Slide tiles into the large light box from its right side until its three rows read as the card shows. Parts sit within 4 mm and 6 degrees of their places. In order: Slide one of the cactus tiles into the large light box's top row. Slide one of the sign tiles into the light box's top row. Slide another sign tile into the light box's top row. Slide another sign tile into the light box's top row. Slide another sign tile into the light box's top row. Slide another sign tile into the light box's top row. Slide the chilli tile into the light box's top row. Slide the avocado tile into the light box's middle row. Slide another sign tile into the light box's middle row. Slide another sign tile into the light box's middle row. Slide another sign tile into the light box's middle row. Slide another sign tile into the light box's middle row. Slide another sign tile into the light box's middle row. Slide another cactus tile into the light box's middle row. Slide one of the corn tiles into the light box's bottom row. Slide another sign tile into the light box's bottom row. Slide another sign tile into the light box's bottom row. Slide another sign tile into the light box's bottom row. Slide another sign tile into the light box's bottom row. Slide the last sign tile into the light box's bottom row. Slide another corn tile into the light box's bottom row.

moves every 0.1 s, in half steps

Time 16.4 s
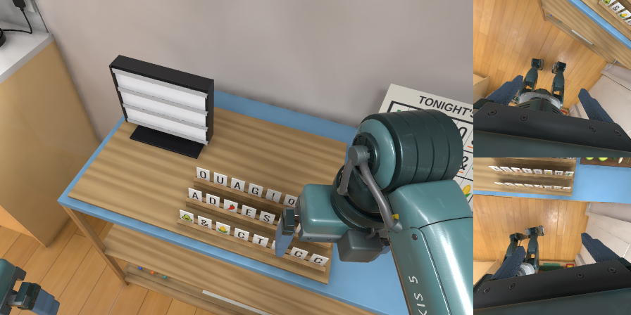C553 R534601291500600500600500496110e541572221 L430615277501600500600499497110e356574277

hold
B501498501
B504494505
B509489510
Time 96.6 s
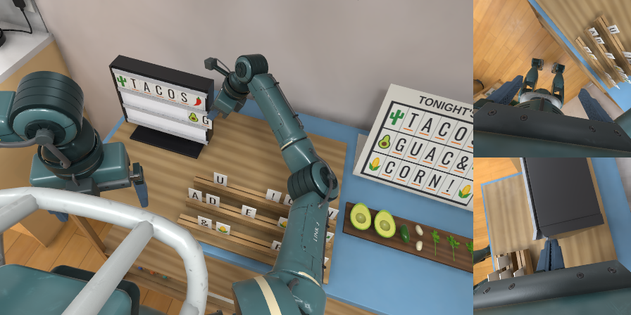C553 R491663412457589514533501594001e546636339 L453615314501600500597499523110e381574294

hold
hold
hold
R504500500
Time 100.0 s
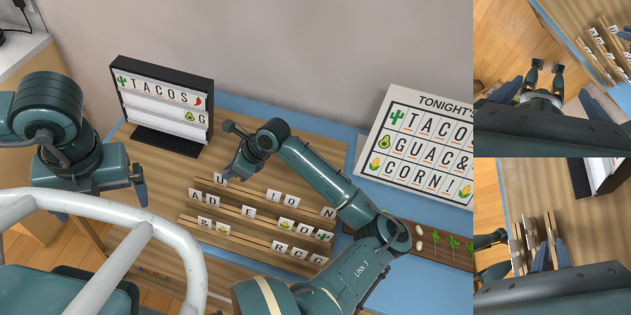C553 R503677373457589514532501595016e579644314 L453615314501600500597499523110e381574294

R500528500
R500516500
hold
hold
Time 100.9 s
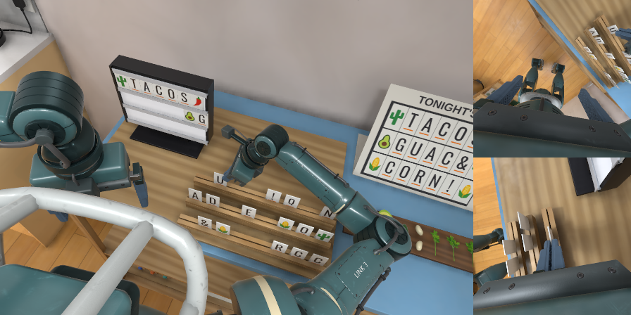C553 R503681373457589514533501594002e579645313 L453615314501600500597499523110e381574294

R500488500
R501468503e502484505
R505450521
R515444553
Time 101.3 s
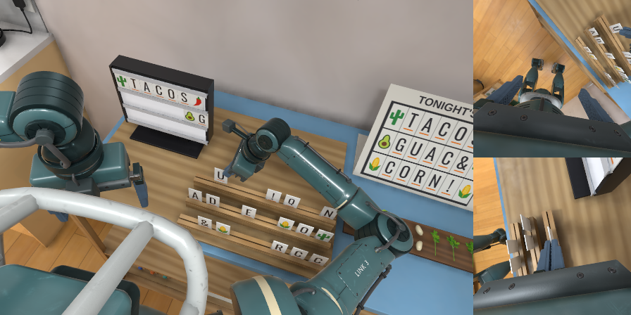C553 R504675375457589514533501594001e579642315 L453615314501600500597499523110e381574294

R518448577
R518456591
R512462597
R504468599
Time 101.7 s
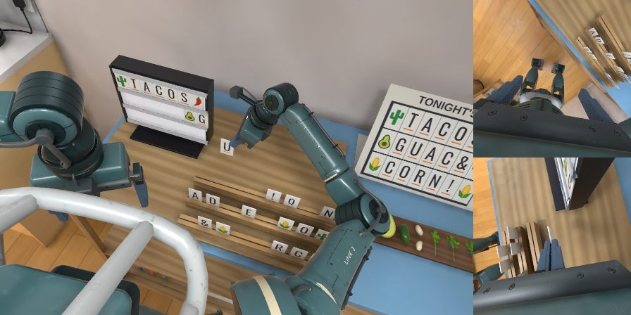C553 R507665393457589513533502594001e569640326 L453615314500600501597499523110e381574294

R493476587
R480484564
R479494536
R490498515
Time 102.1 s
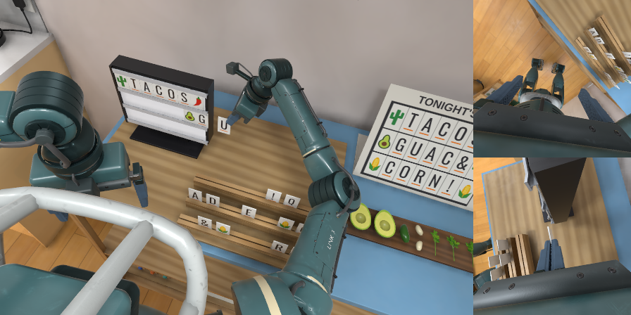C553 R504662407457589513533502595001e556637335 L453615314501600501597499523110e381574294

R498500504502500501500
hold
hold
R484504505
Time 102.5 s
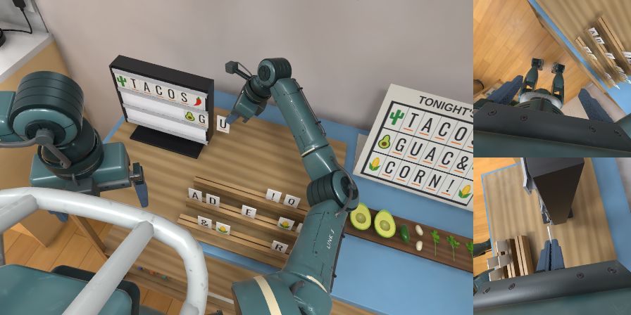C553 R504662407457589514532501595001e556637335 L453615314501600500597499523110e381574294

R470506509501500498500
R465504511
R472502510
R475500509
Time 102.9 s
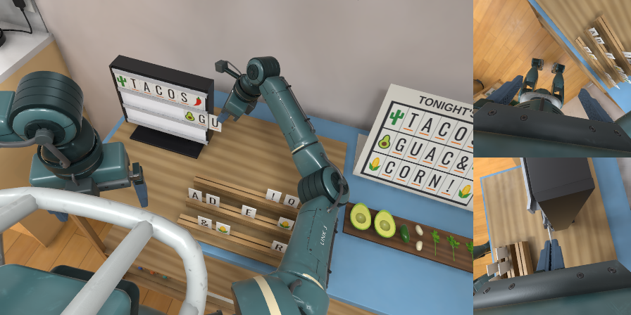C553 R498663409458590514532501595001e551637337 L453615314501600500597499523110e381574294

R472500510
R472500510
R476500508
R486498504
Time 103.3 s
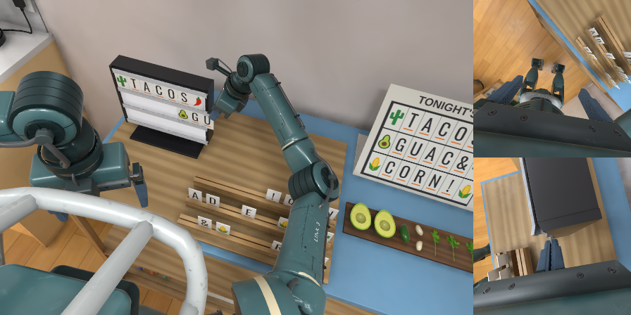C553 R492663411458590514532501595001e546636339 L453615314501600500597499523110e381574294

hold
R500500500
hold
R500500500500500500515
hold
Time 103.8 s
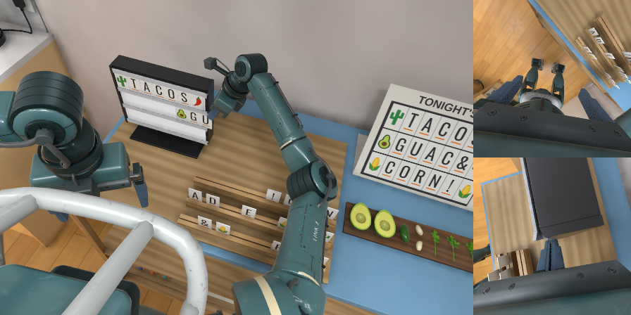C553 R491663412458589514532501595003e546636339 L453615314501600500597499523110e381574294

hold
hold
R504502500
R520512492
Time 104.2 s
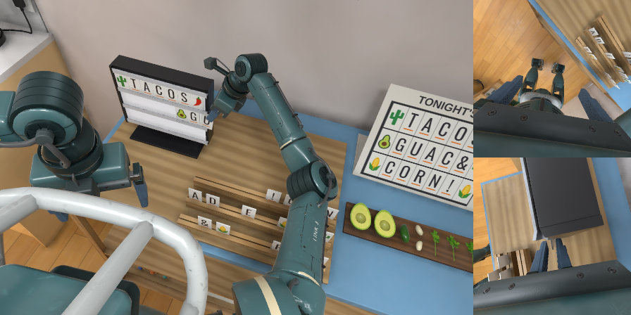C553 R492663412458590514532501595016e546636339 L453615314501600500597499523110e381574294

R535522485499500502500
R527526478
R509524478e528512485
R488518489
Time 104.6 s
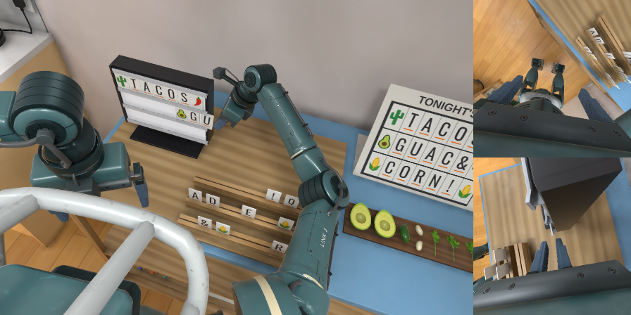C553 R497668408457589514533501595016e553639336 L453615314501600500597499523110e381574294

R476510503
R473504508
R476500508
R486500504
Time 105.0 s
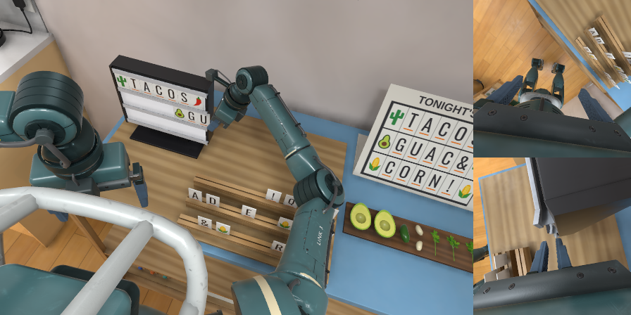C553 R492669408457589514532501595016e550640337 L453615314501600500597499523110e381574294

R495500502
hold
hold
R517498489
R531498471
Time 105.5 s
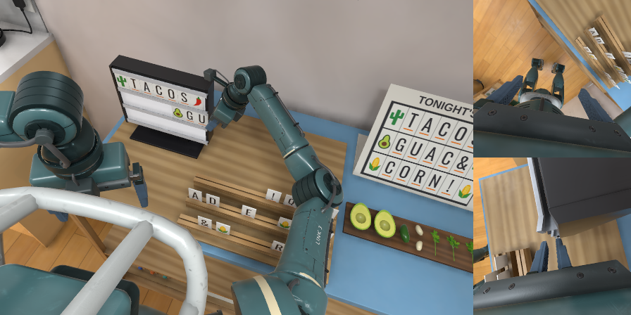C553 R492669408457589514532501595016e550640337 L453615314501600500597499523110e381574294

R528502442
R512506418
R498510406
R485512404
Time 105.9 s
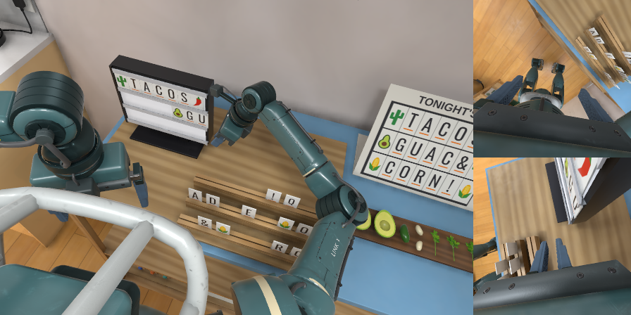C553 R495670392457589514533500594016e563644329 L453615314501600500597499523110e381574294

R478514405
R473516405e536502469
R472520408
R471526414
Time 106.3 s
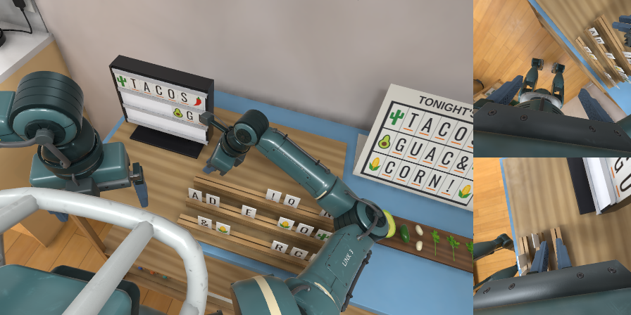C553 R490673372457589515533500594016e571645322 L453615314501600500597499523110e381574294

R476528438
R486528463
R493518483
hold
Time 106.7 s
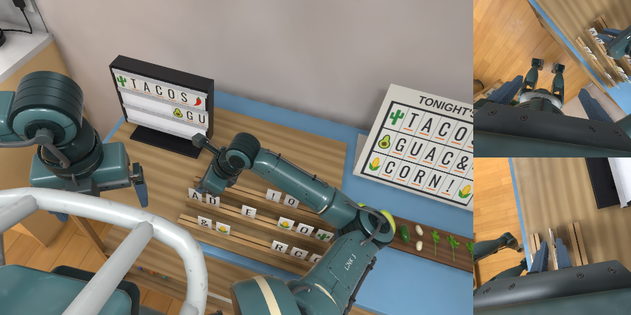C553 R486678363457589514533501595016e573647319 L453615314501600500597499523110e381574294

hold
R500500500
R500504500
R498518499
R498534499
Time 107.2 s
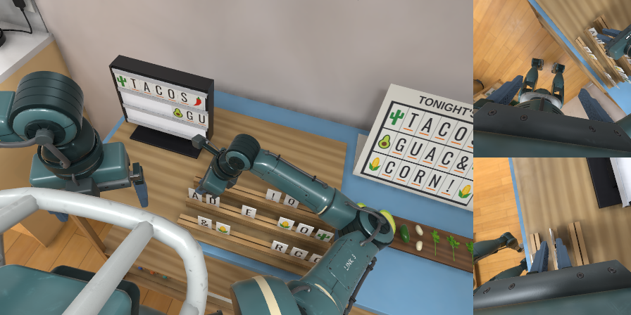C553 R486680363457589514532501595016e573647319 L453615314501600500597499523110e381574294

R499536502
R500528500
R500516500
hold
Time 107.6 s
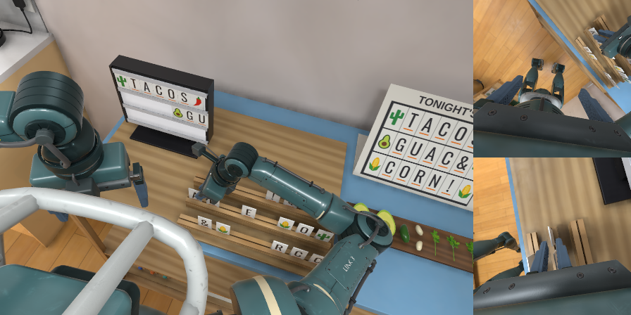C553 R486686363457589514532501595016e573649318 L453615314501600500597499523110e381574294

hold
hold
R500498500501500498484
hold
R498500499500500500500
